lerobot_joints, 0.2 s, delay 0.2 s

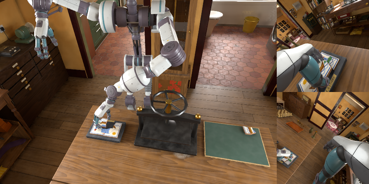R joints 12 115 17 118 98 -61 38, 561 -408 580, 0 0 -100, 100 0 0, 119, tips 21 -14 152, 30 130 154, 6 130 155. L joints 100 14 -122 95 40 -38 76, 651 -163 64, 1 -1 -100, -78 62 -1, 66, tips 22 -15 153, 30 -103 154, 6 -101 154. Torso joints 546. Base. Camera 1468 242 1098, -73 -13 -67, -12 99 -6
{"right_j1.pos": 12.1, "right_j2.pos": 115.0, "right_j3.pos": 16.7, "right_j4.pos": 118.4, "right_j5.pos": 98.3, "right_j6.pos": -61.2, "right_j7.pos": 37.7, "right_grip.pos": 100, "right_thumb_x.pos": 21.3, "right_thumb_y.pos": -13.6, "right_thumb_z.pos": 151.9, "right_index_x.pos": 30.0, "right_index_y.pos": 129.6, "right_index_z.pos": 153.6, "right_middle_x.pos": 5.7, "right_middle_y.pos": 130.2, "right_middle_z.pos": 154.5, "left_j1.pos": 99.5, "left_j2.pos": 13.7, "left_j3.pos": -121.7, "left_j4.pos": 94.8, "left_j5.pos": 39.7, "left_j6.pos": -38.1, "left_j7.pos": 76.2, "left_grip.pos": 56, "left_thumb_x.pos": 21.5, "left_thumb_y.pos": -15.1, "left_thumb_z.pos": 153.1, "left_index_x.pos": 29.9, "left_index_y.pos": -102.5, "left_index_z.pos": 154.3, "left_middle_x.pos": 5.6, "left_middle_y.pos": -101.4, "left_middle_z.pos": 154.4, "t1.pos": 546.3, "forward.pos": 0.0, "left.pos": 0.0, "turn_left.pos": 0.0}

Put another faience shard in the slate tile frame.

{"right_j1.pos": 12.1, "right_j2.pos": 115.0, "right_j3.pos": 16.7, "right_j4.pos": 118.4, "right_j5.pos": 98.3, "right_j6.pos": -61.2, "right_j7.pos": 37.8, "right_grip.pos": 100, "right_thumb_x.pos": 21.2, "right_thumb_y.pos": -13.5, "right_thumb_z.pos": 151.9, "right_index_x.pos": 30.0, "right_index_y.pos": 129.5, "right_index_z.pos": 153.6, "right_middle_x.pos": 5.7, "right_middle_y.pos": 130.2, "right_middle_z.pos": 154.5, "left_j1.pos": 99.1, "left_j2.pos": 13.1, "left_j3.pos": -121.9, "left_j4.pos": 94.4, "left_j5.pos": 39.9, "left_j6.pos": -39.2, "left_j7.pos": 76.2, "left_grip.pos": 44, "left_thumb_x.pos": 21.5, "left_thumb_y.pos": -26.1, "left_thumb_z.pos": 152.1, "left_index_x.pos": 29.9, "left_index_y.pos": -95.8, "left_index_z.pos": 153.8, "left_middle_x.pos": 5.7, "left_middle_y.pos": -97.8, "left_middle_z.pos": 153.8, "t1.pos": 546.4, "forward.pos": 0.0, "left.pos": -0.1, "turn_left.pos": 0.0}
